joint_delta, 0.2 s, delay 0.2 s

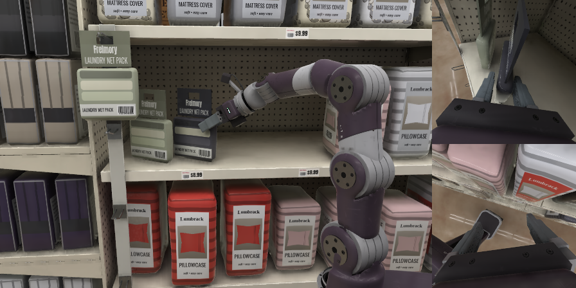R joints 19 -2 4 131 30 40 98, 362 -218 271, 27 24 -93, 66 -75 0, 94. L joints 38 0 -3 103 129 -38 63, 355 557 505, 26 81 -53, 95 -31 -1, 40. Torso joints 918. Camera -589 373 685, 96 16 -24, 17 -99 0

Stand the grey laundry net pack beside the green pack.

L502500503503494505507494
